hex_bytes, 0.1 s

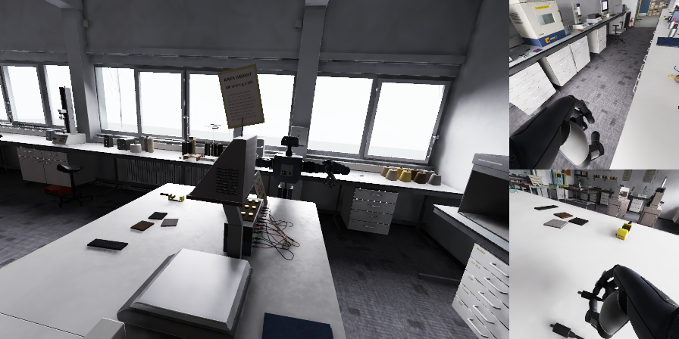R -205 731 1674, 3 88 -47, -100 0 -5, 1, tips 18 34 106, 19 58 108, 6 44 66, -10 40 59, -21 40 53. L 648 539 1682, -42 88 -22, -61 -10 78, 7, tips 18 -31 106, 18 -63 108, 7 -44 74, -10 -40 66, -22 -39 59. Base. Camera 761, 2 25 97, 100 -7 0

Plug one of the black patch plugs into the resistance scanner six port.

80C7DB7778208207F0FFF800800800800800800800800800800800800800800800800800800800800800ED5800800800800800800800800800800800800800800800800800800
